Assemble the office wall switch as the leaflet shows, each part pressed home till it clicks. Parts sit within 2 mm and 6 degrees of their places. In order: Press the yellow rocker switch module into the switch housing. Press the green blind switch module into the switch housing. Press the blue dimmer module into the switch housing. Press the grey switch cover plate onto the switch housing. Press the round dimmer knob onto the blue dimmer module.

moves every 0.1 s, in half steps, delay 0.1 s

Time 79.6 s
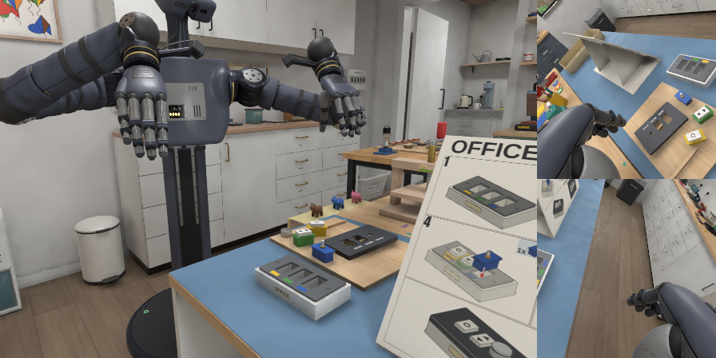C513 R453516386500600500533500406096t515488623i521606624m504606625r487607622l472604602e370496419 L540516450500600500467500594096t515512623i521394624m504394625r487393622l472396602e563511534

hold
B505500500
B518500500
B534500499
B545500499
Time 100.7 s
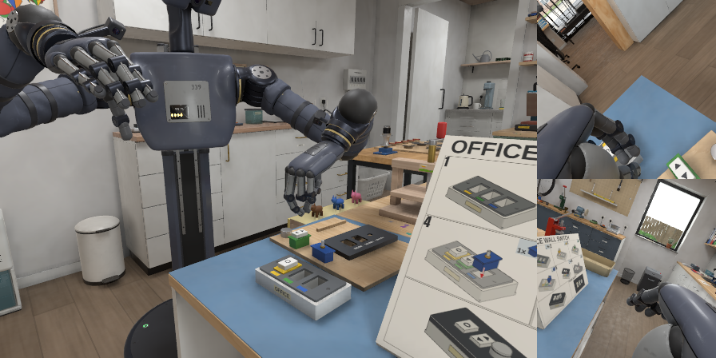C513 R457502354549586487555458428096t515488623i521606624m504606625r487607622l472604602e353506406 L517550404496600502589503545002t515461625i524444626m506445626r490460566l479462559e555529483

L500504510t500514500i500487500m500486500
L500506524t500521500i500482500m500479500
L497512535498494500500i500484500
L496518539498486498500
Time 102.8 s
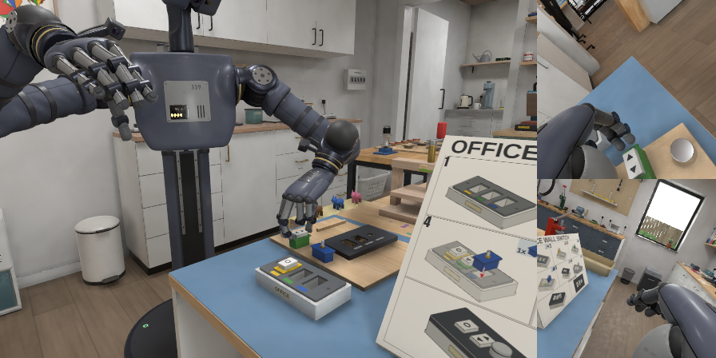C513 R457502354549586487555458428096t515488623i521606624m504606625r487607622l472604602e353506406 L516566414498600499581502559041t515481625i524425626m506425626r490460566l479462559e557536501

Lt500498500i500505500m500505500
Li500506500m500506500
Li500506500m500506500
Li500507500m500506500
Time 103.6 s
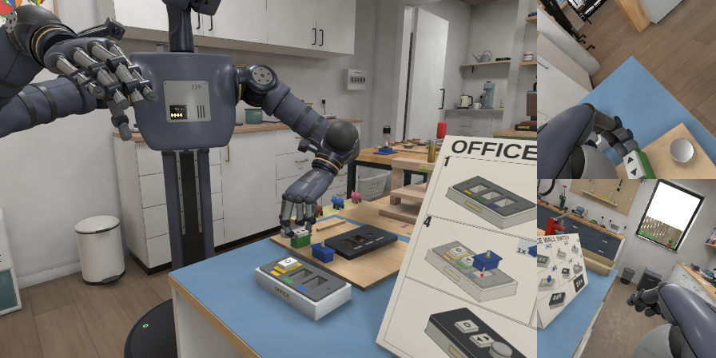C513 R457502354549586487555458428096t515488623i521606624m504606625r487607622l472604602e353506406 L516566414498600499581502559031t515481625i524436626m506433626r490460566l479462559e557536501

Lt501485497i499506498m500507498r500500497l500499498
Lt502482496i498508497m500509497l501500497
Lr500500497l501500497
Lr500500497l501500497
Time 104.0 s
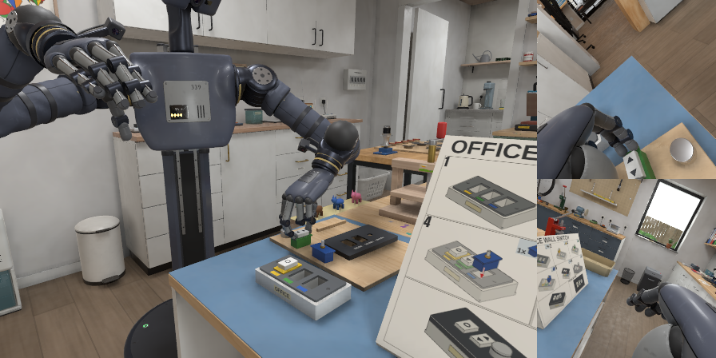C513 R457502354549586487555458428096t515488623i521606624m504606625r487607622l472604602e353506406 L516566414498600499581502559030t515479625i524435626m506433626r490459564l479461558e557536501

Lt502484497r500500497
Lr500500497l500500498
Lr500500497l500500498
Lt502488497i499506498m500507497
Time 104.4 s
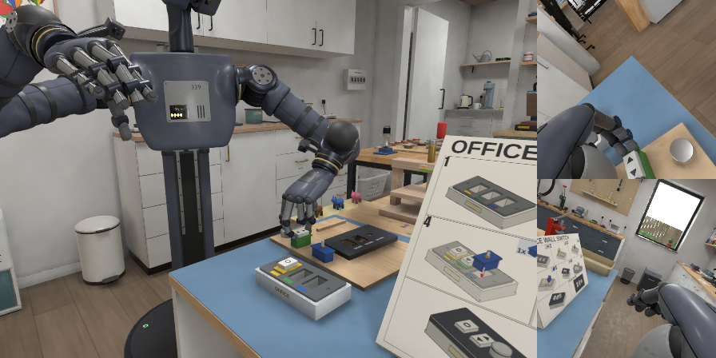C513 R457502354549586487555458428096t515488623i521606624m504606625r487607622l472604602e353506406 L516566414498600499581502559030t515479625i524435626m506433626r490460560l479461555e557536501

Lt501496499i500502499m500502499r500500501l501500500
Lt500501500i500499500m500499500l500500502
Lt500502500i500498500m500498500
Lt500503500i500496500m500496500l500500501
Lt500505500i500495500m500495500
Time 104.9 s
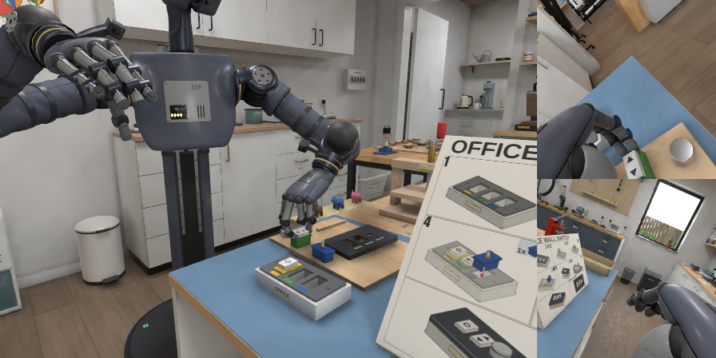C513 R457502354549586487555458428096t515488623i521606624m504606625r487607622l472604602e353506406 L516566414498600499581502559033t515480624i524434625m507432626r491460560l479461555e557536501

hold
Lt500504500
Lt500503500
L500498502
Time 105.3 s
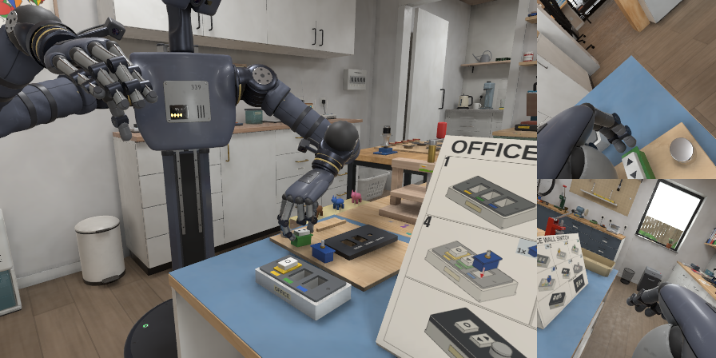C513 R457502354549586487555458428096t515488623i521606624m504606625r487607622l472604602e353506406 L516566414498600499581502559042t514485624i524430625m507427626r491460560l479461555e557536501

L502496502500502500500t500501500
Lt500497500i500497500m500498500r500500502l500500502
L504500501t501494500m500499500r500500503l500500503
L502500502r500499503
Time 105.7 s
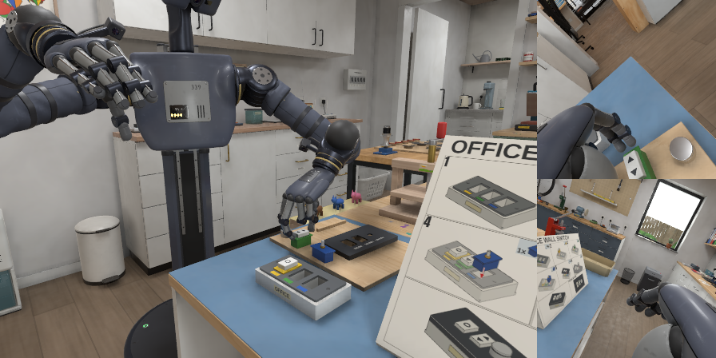C513 R457502354549586487555458428096t515488623i521606624m504606625r487607622l472604602e353506406 L516566414498600499581502558043t514485624i524428625m507426626r491460562l479461556e557535501

Lt500494500i500505500m500506499r500500504l500500503
Lt500495500i500505500
Lt500495500i500505500m500506500
Lt500496500i500505500m500505500
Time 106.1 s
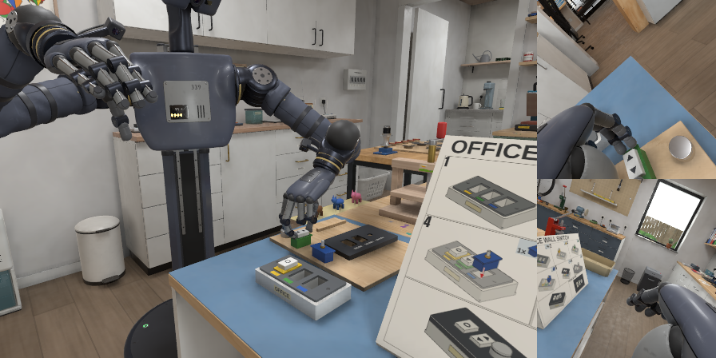C513 R457502354549586487555458428096t515488623i521606624m504606625r487607622l472604602e353506406 L516566415498600499581502559032t515478624i524431625m507431625r491460566l479461559e557535501

L500500500t500501500i500505500m500505500
Lt500498499i500501499m500502499
Lt501491498i499502499m500503498r499500498l500500499
Lt501484497i499503499m499504498r499500497l501500497
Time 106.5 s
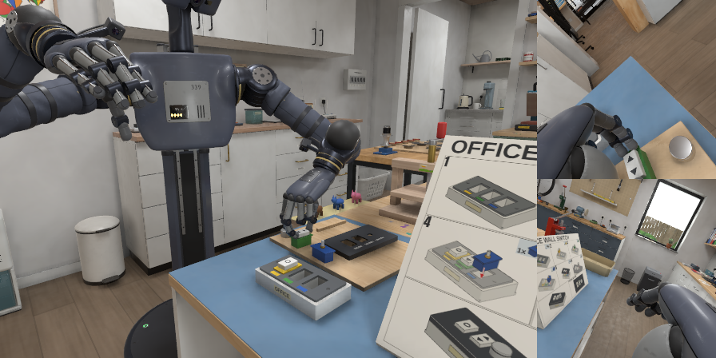C513 R457502354549586487555458428096t515488623i521606624m504606625r487607622l472604602e353506406 L516566415498600499581502559030t515478624i524434625m507434625r491460566l479461560e557535501

Lt501484497i499506499m499506498
Li499507498r500500497l501499497
Li499508498m500507498r500500497l501499497
hold
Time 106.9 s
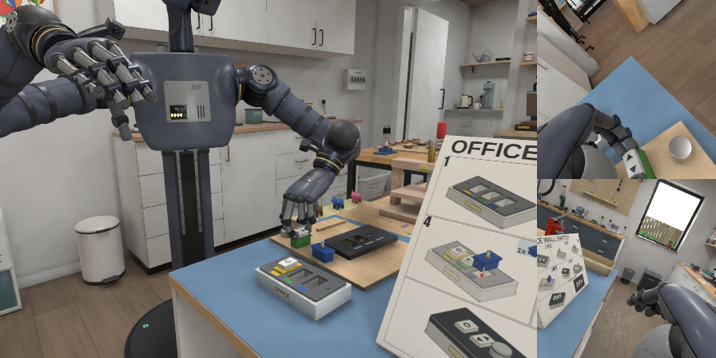C513 R457502354549586487555458428096t515488623i521606624m504606625r487607622l472604602e353506406 L516566415498600499581502559027t515475624i523433625m506433625r490460563l479461557e557535501

Lr500500497l500500498
L500492500
L500478500r500499497l500500498
L499460496
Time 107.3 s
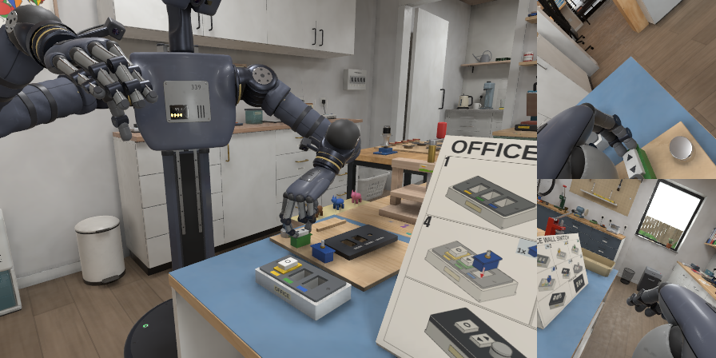C513 R457502354549586487555458428096t515488623i521606624m504606625r487607622l472604602e353506406 L516565415498600499581502559027t515476624i523433625m506433625r490460559l479460554e557535501

L498444488
L497438468500498502500r500499498l500499499
L497444440503498506500
L495460418505496507500
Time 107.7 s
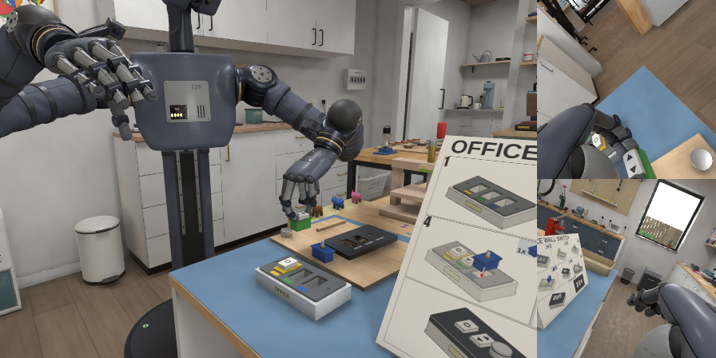C513 R457502354549586487555458428096t515488623i521606624m504606625r487607622l472604602e353506406 L516555411498600499581502559027t515476624i523433625m506433625r490459557l479460552e558532496

L495476406505496507500r500498499l500499499
L495490404503496508500
L495500404501496508500
L494508412501496506500
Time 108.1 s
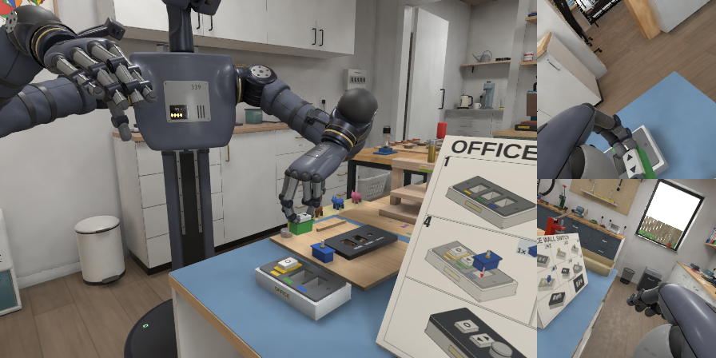C513 R457502354549586487555458428096t515488623i521606624m504606625r487607622l472604602e353506406 L515549393492600502579505561027t515476624i523433625m506433625r490457556l478458551e551529477

L496514424501496506500
L497520442501496504500
L498526462500496502500
L501526480
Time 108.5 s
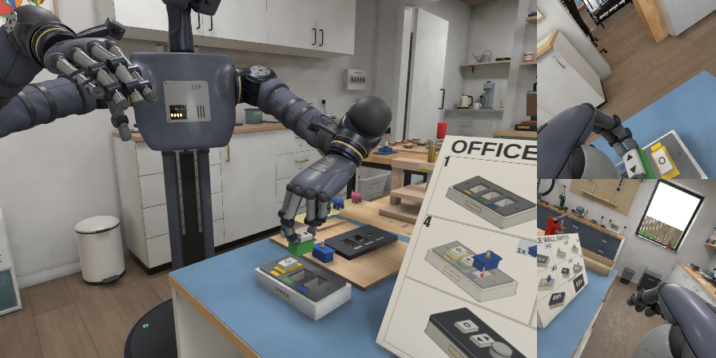C513 R457502354549586487555458428096t515488623i521606624m504606625r487607622l472604602e353506406 L514552375487599504577507563027t515476624i523433625m506433625r490457556l478458551e542525463

L501520492498500500500
L500512498
hold
hold
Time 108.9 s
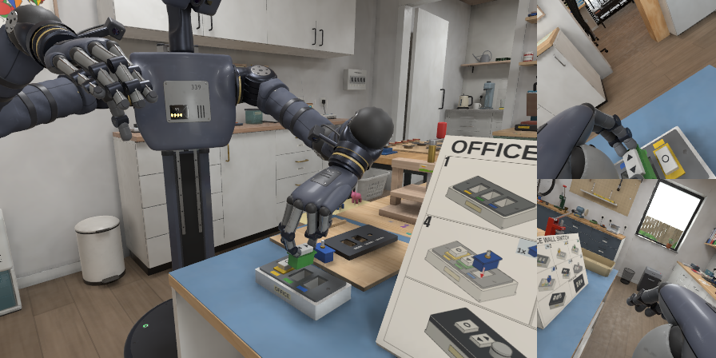C513 R457502354549586487555458428096t515488623i521606624m504606625r487607622l472604602e353506406 L514556373487599504577508564027t515476624i523433625m506433625r490457556l478458551e540525462

hold
L500504502
L500508500
L500510500500498500500
L500512500
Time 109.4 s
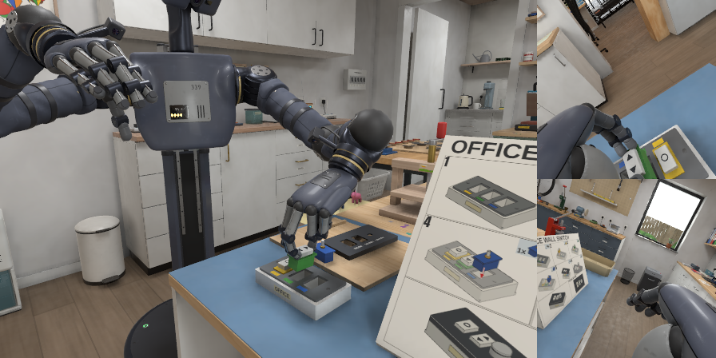C513 R457502354549586487555458428096t515488623i521606624m504606625r487607622l472604602e353506406 L514557373487599504577508564027t515476624i523433625m506433625r490457556l478458551e540526462

L500512500
L500510500t500486496
L500506500
L500504500
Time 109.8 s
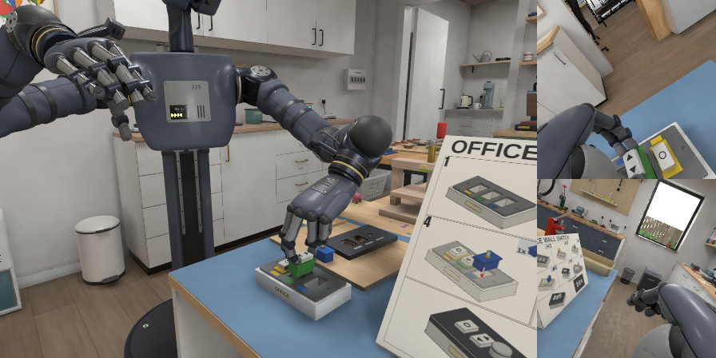C513 R457502354549586487555458428096t515488623i521606624m504606625r487607622l472604602e353506406 L514559373487599503576508564027t515476624i523433625m506433625r490457556l478458551e540527462

L500504500
L502504500
L504504499
L502502502498500498500
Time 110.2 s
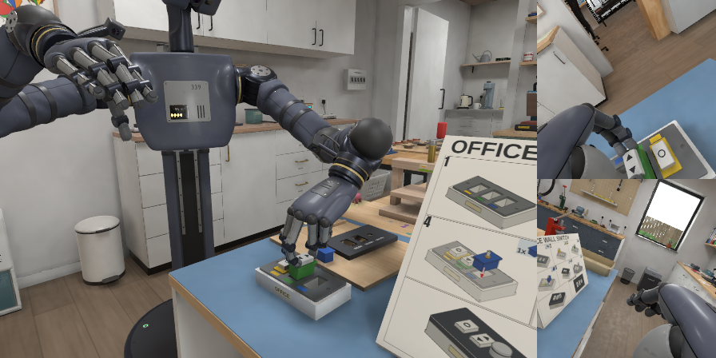C513 R457502354549586487555458428096t515488623i521606624m504606625r487607622l472604602e353506406 L514560373487599504576508564027t514476624i523434625m506433625r490457556l478458551e539527462

L500502502497500494500
L498506502496500490500
L494508503494500487500
L492510503494500487500
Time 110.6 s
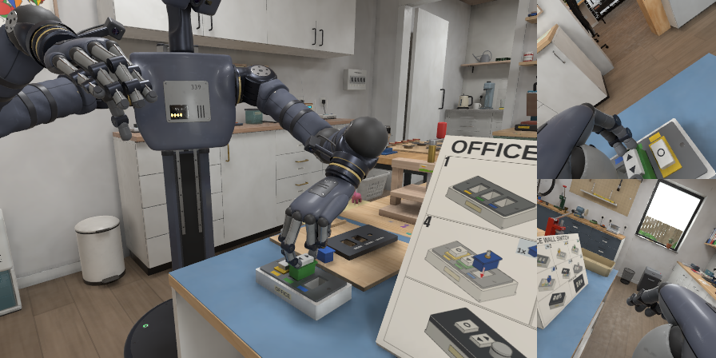C513 R457502354549586487555458428096t515488623i521606624m504606625r487607622l472604602e353506406 L514561373492600501577506564027t514476624i523433625m506433626r490457556l478458551e540527463

L492514503494500489500
L494508503497500492500
hold
hold
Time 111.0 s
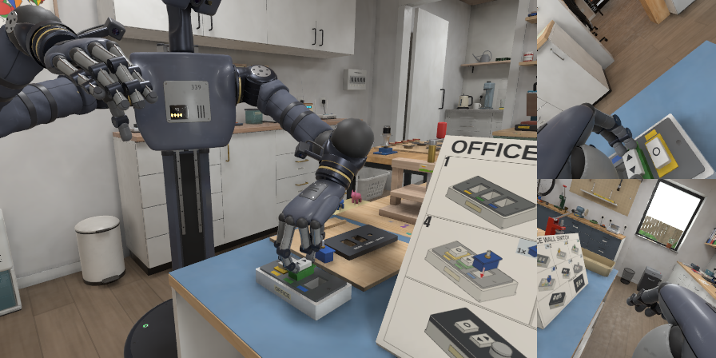C513 R457502354549586487555458428096t515488623i521606624m504606625r487607622l472604602e353506406 L513563374499600498577502564027t514476624i523433625m506433625r490457556l478458551e541529465

hold
hold
L500504500
L500508500
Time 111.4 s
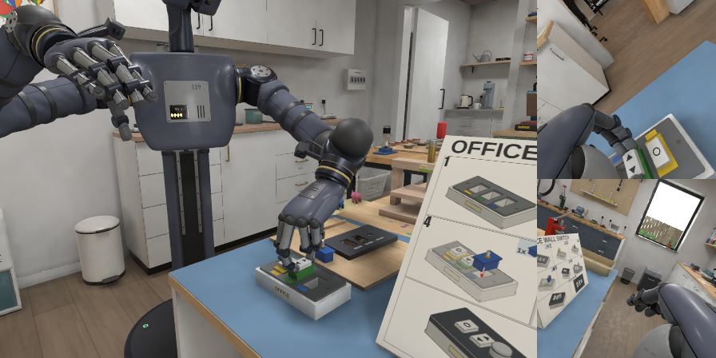C513 R457502354549586487555458428096t515488623i521606624m504606625r487607622l472604602e353506406 L513563374499600498577502564027t514476624i523433625m506433626r490457556l478458551e541529465

L500512500
L500518500
L502522500
L502526500
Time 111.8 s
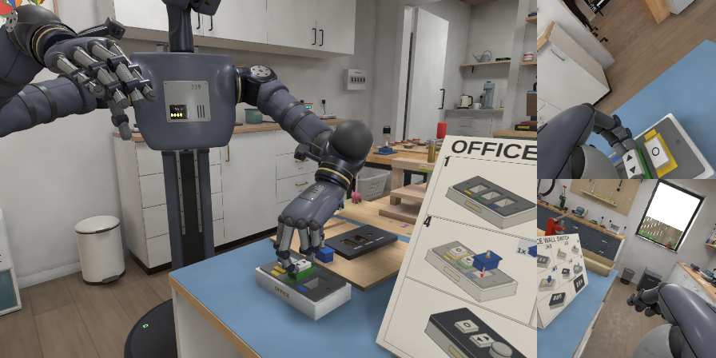C513 R457502354549586487555458428096t515488623i521606624m504606625r487607622l472604602e353506406 L513564374499600497577503564027t514476624i523434625m506434625r490457556l478458551e540530465

L502530500
L502526500
L502522502t502486497
L502520502
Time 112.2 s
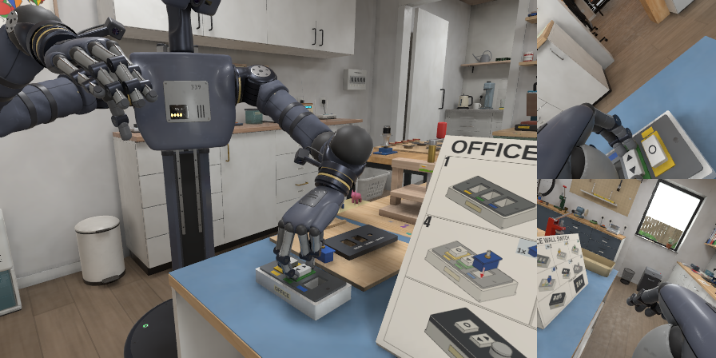C513 R457502354549586487555458428096t515488623i521606624m504606625r487607622l472604602e353506406 L513566374499600497577503564027t514476624i523434625m506434625r490457556l478458551e540530465

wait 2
L502510502t501493499i500503499m500504499
L502500502t499500500i499500500m500501500
Lt500502500i500498500m500498500
L500498502t500503500i500497500m500497500
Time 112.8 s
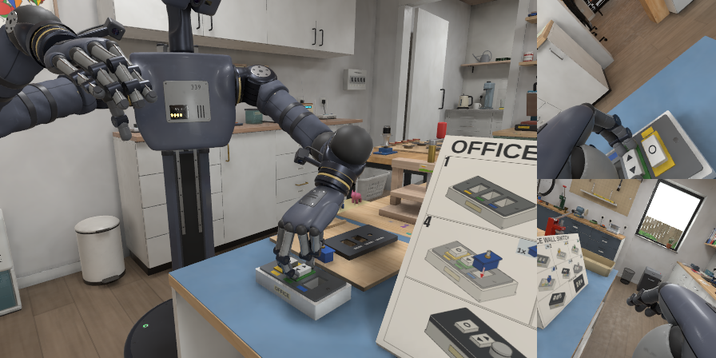C513 R457502354549586487555458428096t515488623i521606624m504606625r487607622l472604602e353506406 L513566374499600498577502564028t514477624i523433625m506434625r490457556l478458551e540530465

Lt500503500i500496500m500496500
L500500500t500503500i500496500m500496500
Lt500501500i500496500m500495500r500501502l500501501
Lr500502506l501502505
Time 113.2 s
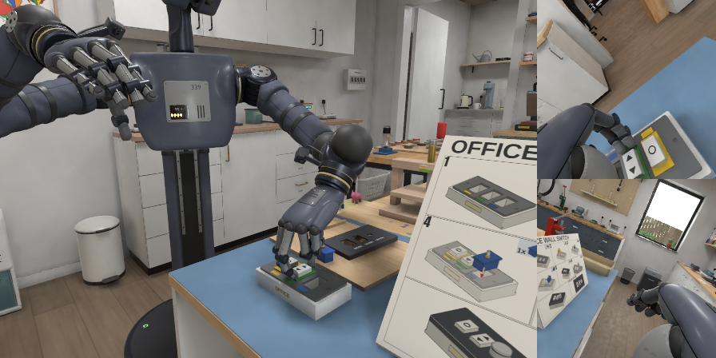C513 R457502354549586487555458428096t515488623i521606624m504606625r487607622l472604602e353506406 L513566374499600498577502564036t514480624i523429625m506429625r490457556l478458551e540530465

L500496500t501500500i500498500r500502504l500501504
L500484500r500503504l500501503
L500470502r500501505l501502503
L506456511500496498500l501502503
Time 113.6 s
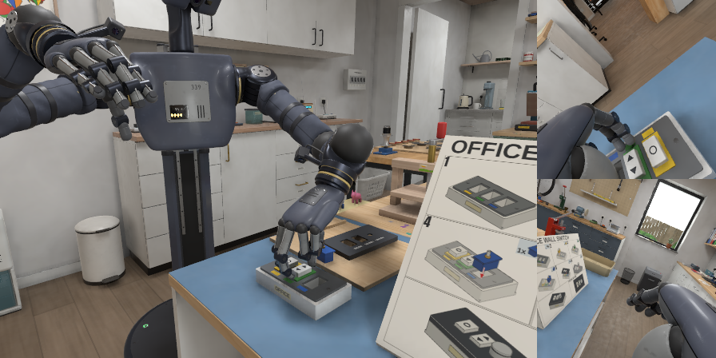C513 R457502354549586487555458428096t515488623i521606624m504606625r487607622l472604602e353506406 L513564374499600498577502564040t515481624i523426625m506426625r490459561l478460555e540530465

L511450520500490498500t500504500i500495500m500495500
L514460526500474500500t500508500i500492500m500492500r500500502l500500501
L515476530500458502500l500499501
L515488532502448502500
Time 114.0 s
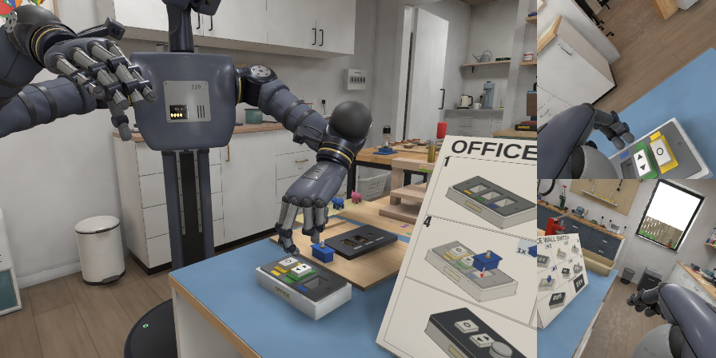C513 R457502354549586487555458428096t515488623i521606624m504606625r487607622l472604602e353506406 L515555377500600498571502571047t515484624i523422625m506421626r490460565l479462558e545529469

L517490530502446500500l500499501
L517494530502446500500
L515498532500448500500
L517500534500448500500
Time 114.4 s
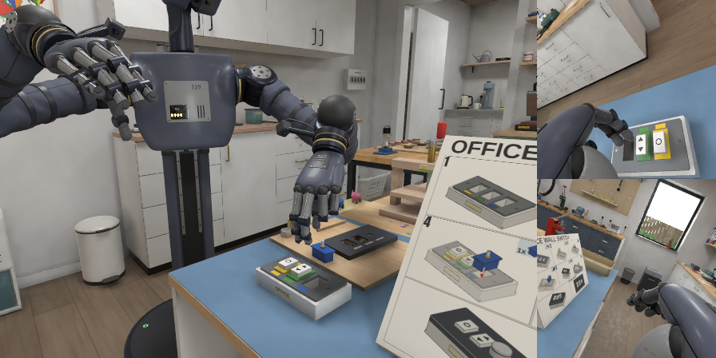C513 R457502354549586487555458428096t515488623i521606624m504606625r487607622l472604602e353506406 L518553384500600498538501592055t515488624i523418625m506418625r490460566l479461559e549532478

L517502532502446500500
L517504532502446502500
L515506530502448502500e503510520
L517508530502448500500
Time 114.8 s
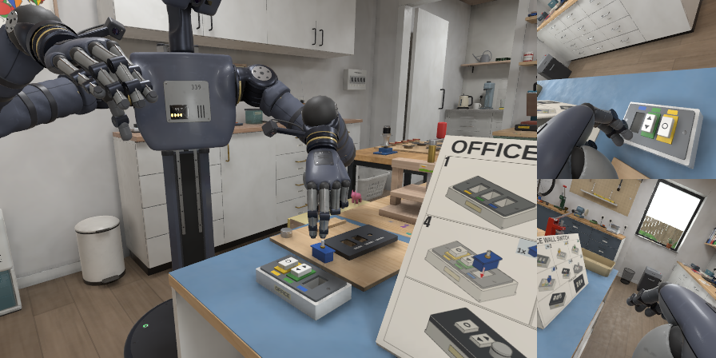C513 R457502354549586487555458428096t515488623i521606624m504606625r487607622l472604602e353506406 L522553391500600499500501600056t515489624i523418625m506418625r490460566l479461559e550535485

L517512530502448500500
L512516524500454500500
L509518517500460500500
L504518510502470500500
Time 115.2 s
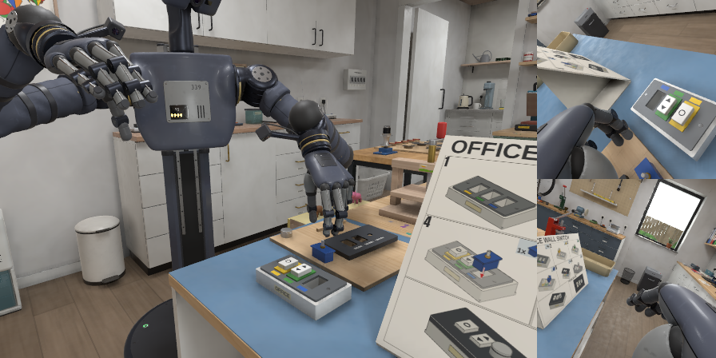C513 R457502354549586487555458428096t515488623i521606624m504606625r487607622l472604602e353506406 L525556397500600499464501593056t515489624i523418625m506418625r490460566l479461559e549538488

L501516504502478500500
L500516502
L500516502
L500510502500500500500
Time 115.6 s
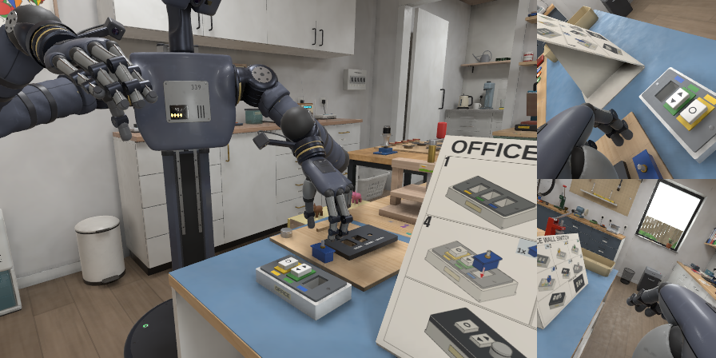C513 R457502354549586487555458428096t515488623i521606624m504606625r487607622l472604602e353506406 L526559398500600500449500586056t515489624i523418625m506418625r490460566l479461559e547541487

hold
hold
L500514498
L502528498500498500500
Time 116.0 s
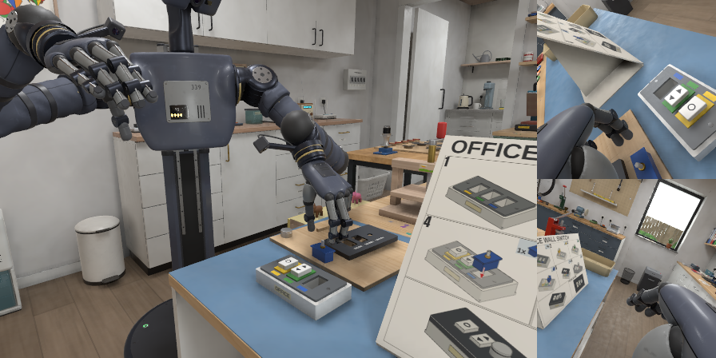C513 R457502354549586487555458428096t515488623i521606624m504606625r487607622l472604602e353506406 L526561399500600500448500586056t515489624i523418625m506418625r490460566l479461559e547541488

L502534500
L500528500
L500520500
L500512500500500500500
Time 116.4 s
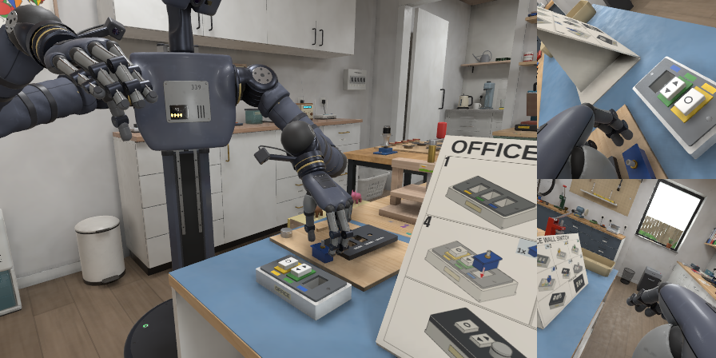C513 R457502354549586487555458428096t515488623i521606624m504606625r487607622l472604602e353506406 L526567398500600500448500585056t515489624i523418625m506418625r490460566l479461559e546543490

hold
hold
Lt500495501i500504501m500504500
Lt500494501i500505501m500505500
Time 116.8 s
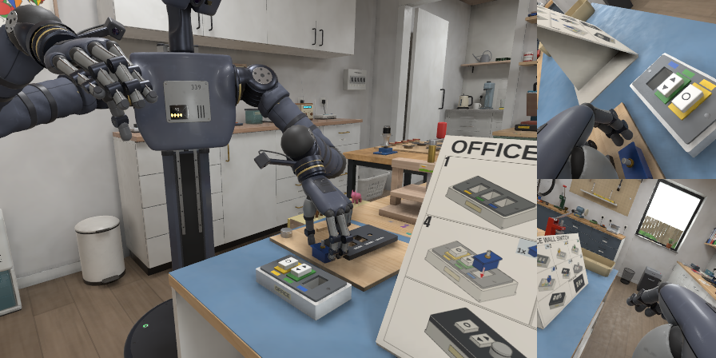C513 R457502354549586487555458428096t515488623i521606624m504606625r487607622l472604602e353506406 L526568398500600500448500585056t515489624i523418625m506418625r490460566l479461559e545544490

L500500500i500505500m500505500
Lt500496500i500506500m500505500
Lt500496500i500507500m500505500
Lt500500499i500501500m500506500
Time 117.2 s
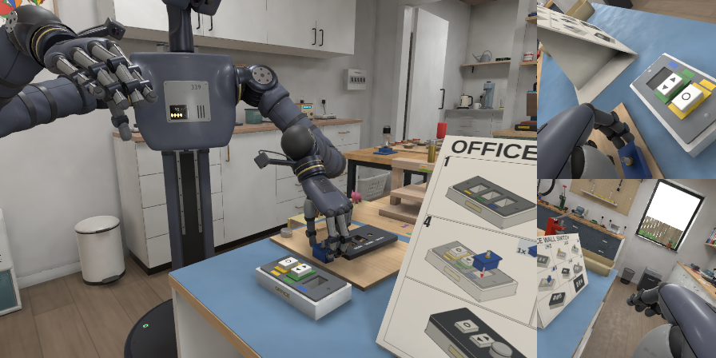C513 R457502354549586487555458428096t515488623i521606624m504606625r487607622l472604602e353506406 L526568398500600500448500585045t515483625i523424626m506423626r490460566l479461559e545544490

Lt500497499i500502499m500501499
Lt501491499i500503499m500502499r500499498l500500499
Lt501486498i500505499m500503498r500500497l501500497
Lm500505499
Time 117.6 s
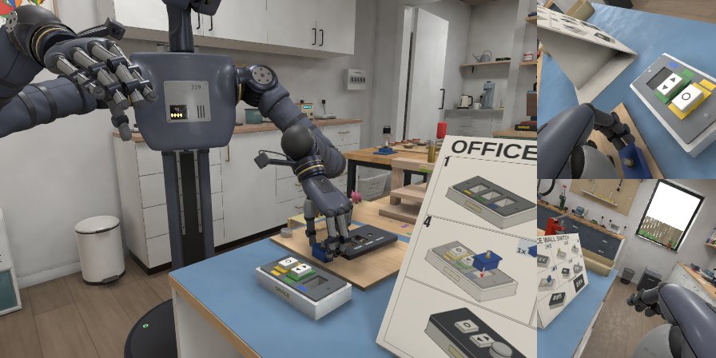C513 R457502354549586487555458428096t515488623i521606624m504606625r487607622l472604602e353506406 L526568398500600500448500585043t515483624i523426625m507425625r490460566l478461559e545544490

Lt501487498i499507499m500506499r500500497l501499497
Lr500500497
Ll500500498
Lr500500497l500500498
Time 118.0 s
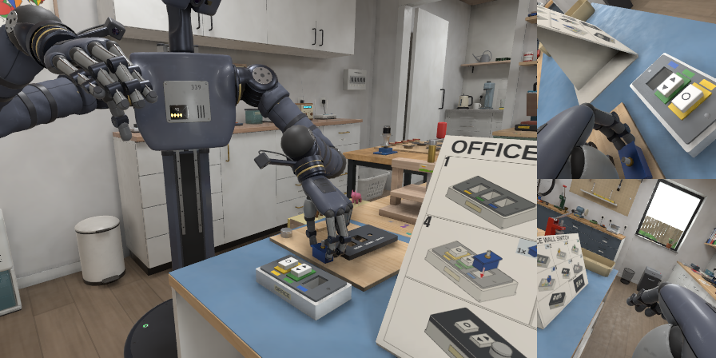C513 R457502354549586487555458428096t515488623i521606624m504606625r487607622l472604602e353506406 L526568398500600500448500585041t515482624i523426626m507425625r491460562l479460555e545544490

hold
L500498500i500507499r499500497l500499498
L500486500
L500468498
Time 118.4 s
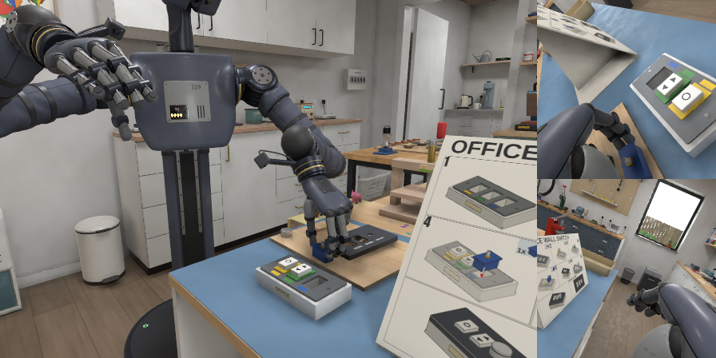C513 R457502354549586487555458428096t515488623i521606624m504606625r487607622l472604602e353506406 L526568398500600500448500585041t515482624i524426626m507425626r490460558l479460553e545544490

L497452492500502500500m499506498r500499499l500499498
L496442485500508500500
L494452477498526502500
L493466471496544503500r500499499
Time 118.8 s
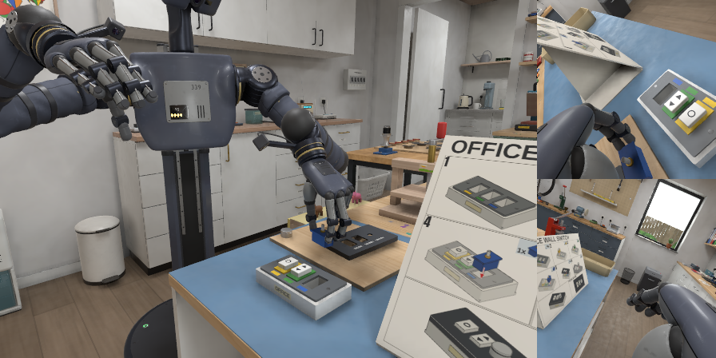C513 R457502354549586487555458428096t515488623i521606624m504606625r487607622l472604602e353506406 L525558396500600500452500588041t515482624i524426626m506426625r490459557l478458551e546541486

L493478467496552503500
L492484463497554505500
L492490461497554505500r500498499
L492494461495554505500
